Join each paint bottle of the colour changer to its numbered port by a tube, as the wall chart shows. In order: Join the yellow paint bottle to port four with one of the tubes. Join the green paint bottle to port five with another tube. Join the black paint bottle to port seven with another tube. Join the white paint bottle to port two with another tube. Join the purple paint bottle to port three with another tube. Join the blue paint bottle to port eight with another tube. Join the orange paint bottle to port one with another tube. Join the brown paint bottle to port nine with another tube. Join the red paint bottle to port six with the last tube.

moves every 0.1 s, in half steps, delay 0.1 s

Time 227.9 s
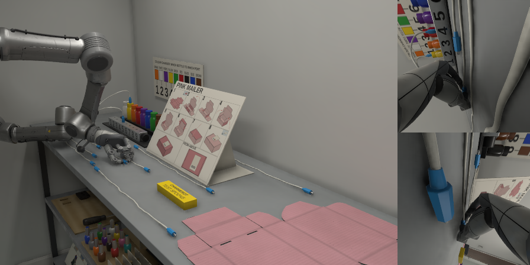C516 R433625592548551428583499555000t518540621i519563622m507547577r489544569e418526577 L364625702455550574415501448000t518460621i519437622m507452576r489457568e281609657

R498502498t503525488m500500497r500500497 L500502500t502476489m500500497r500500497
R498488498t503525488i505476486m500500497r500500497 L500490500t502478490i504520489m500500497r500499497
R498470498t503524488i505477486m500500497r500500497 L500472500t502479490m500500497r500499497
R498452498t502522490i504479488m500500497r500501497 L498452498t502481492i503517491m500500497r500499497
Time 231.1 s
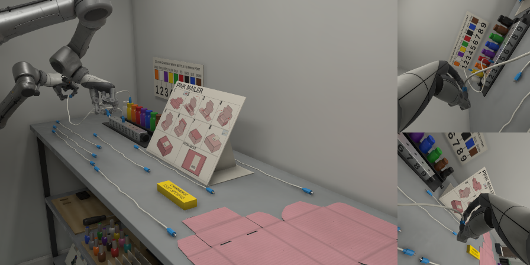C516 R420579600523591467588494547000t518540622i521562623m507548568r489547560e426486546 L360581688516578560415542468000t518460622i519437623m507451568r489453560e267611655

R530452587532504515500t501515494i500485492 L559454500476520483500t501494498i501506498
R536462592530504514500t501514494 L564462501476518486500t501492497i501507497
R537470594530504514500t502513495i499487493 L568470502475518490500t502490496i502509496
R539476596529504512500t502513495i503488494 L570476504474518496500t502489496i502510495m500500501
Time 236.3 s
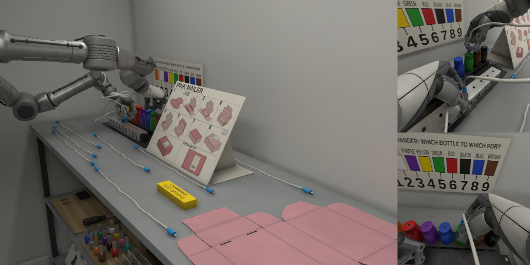C516 R451596680484586548595500532000t518539622i519562623m507548568r489547560e424526565 L418611689510585449401501483000t518461622i519437623m507451568r489453560e313590674

Rt501522490i504480488r500499501 Lt502481492i504518490r500501501
R498504498t502530485i505473482 L500504498t504472486i506526483m500500501
R498506498t503530484i505473481 L500506498t504469484i507528481
R498508498t502530484 L500506498t504469484
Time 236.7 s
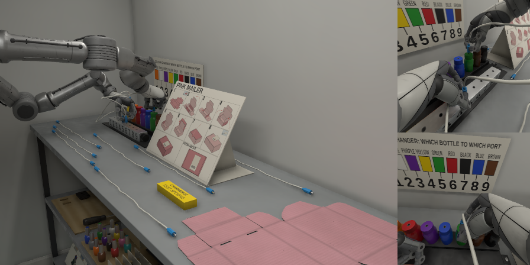C516 R451596680484586548595500532000t518540622i519562623m507548568r489546561e424526565 L418611689510585449401501483000t518460622i519438623m507451569r489454561e313589674

R498510500t502530484r500501499 L500508498t504469484m500500499
R498512500t502530484 L500510498t504469484
R498514498t502530484 L500512498t504469484r500499499
R498514498t502530484 L500514498t504469484
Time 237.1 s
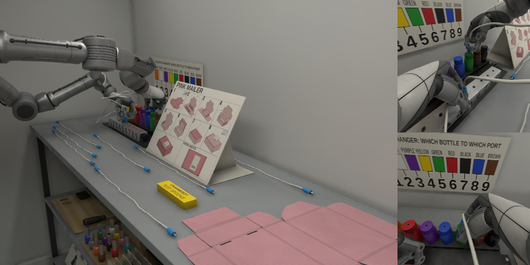C516 R451597680484586548595500532000t518539621i519562623m507548568r489547560e424527566 L418612689510585449401502483000t518460622i519438623m507451568r489454561e313589673

R498516500t502530484 L500514498t504469484
R498518500t502530484 L500516498t504469484
R498518500t502530485 L500518498t504469484
R498520500t502530485 L500520498t504469484i506528481
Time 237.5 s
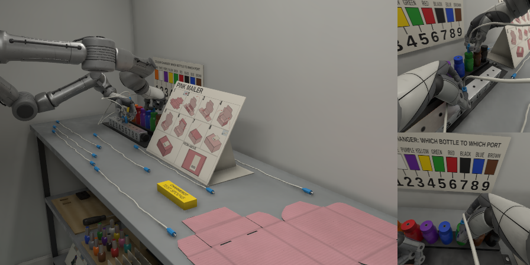C516 R451597680484586549595499532000t518539621i519562622m507548568r489547560e424527566 L418612690510586449401502483000t518461621i519438623m507451568r489453560e313589673

R498520500t502530485 Lt504469484
Rt502530485 Lt504469484
R498510500t502530485 L498510498t504469484
R498504500t502530485 L498504498t504469484
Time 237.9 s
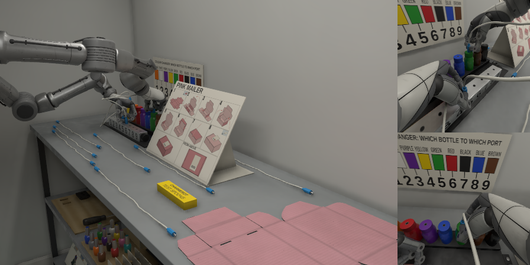C516 R451598680484586548595500532000t518539621i519562622m507548568r489547560e424528566 L419613690510586449401502483000t518461621i519438623m507451568r489453560e313590673

R498500500t502530485 L498500498t504469484
R498496500t502531485 L498496498t504469484
Rt502531485 L498494498t504469484
Rt502531484 Lt504470485i506527482
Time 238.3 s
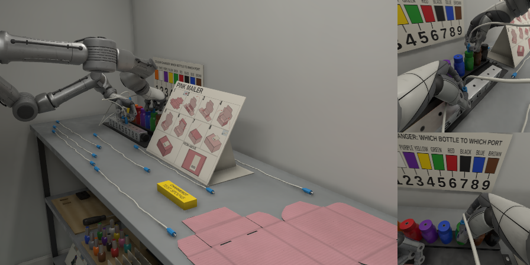C516 R451598680484586548595500532000t518539622i519562622m507548568r489547560e424527566 L419613690509586449401501483000t518460622i519438623m507451568r489453560e312590673

Rt502531484 Lt503475488i505523486
Rt502531484 Lt503473486i505525484
Rt502531484 Lt504470484i506527482
Rt501531484i506473481 Lt504468483i507528480
Rt501531484 Lt504468483
Rt500519492i503482490 Lt504470484i506527482r500501501
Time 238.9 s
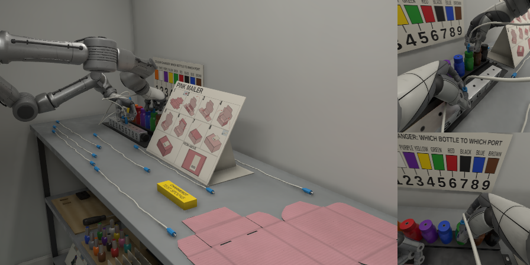C516 R451598680484586548595500532000t518539622i519562623m507548568r489547560e424527566 L418613690510585449401501483000t518460622i519438623m507451568r489453560e312590673

Rt500503499i501497499 Lt502482491i504517490m500501504r500502504
Rt500499500i499500500 Lt499499498i500501498m499500507r500503507
Ri498501500 Lt499508500i499493501m499501511r500501506
R496498497t500499500 Lt499508500i499492500r500501506
